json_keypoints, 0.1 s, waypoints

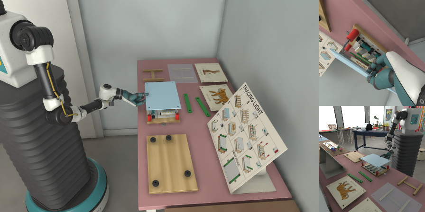R 360 -475 98, 56 -75 35, 20 -29 -94, 0, tips 14 40 124, 23 55 124, 5 55 124, -10 43 56, -22 42 51. Base. Camera -556 -1096 906, 67 40 -62, 51 -86 1
{"arm": {"points": [293.5, -384.8, 56.2, 358.2, -472.3, 107.8, 362.3, -478.1, 89.0], "thumb": [14.4, 39.6, 123.6], "index": [23.4, 54.6, 124.0], "middle": [5.2, 54.8, 124.0], "ring": [-9.9, 43.4, 55.8], "little": [-21.7, 41.5, 51.0]}, "base": [0.0, 0.0, 0.000]}

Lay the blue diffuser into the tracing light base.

{"arm": {"points": [293.9, -384.6, 49.6, 358.4, -472.0, 101.5, 362.5, -477.8, 82.8], "thumb": [15.6, 60.3, 114.7], "index": [21.9, 49.0, 121.1], "middle": [5.1, 45.7, 119.9], "ring": [-10.0, 43.6, 55.4], "little": [-21.3, 41.5, 51.1]}}
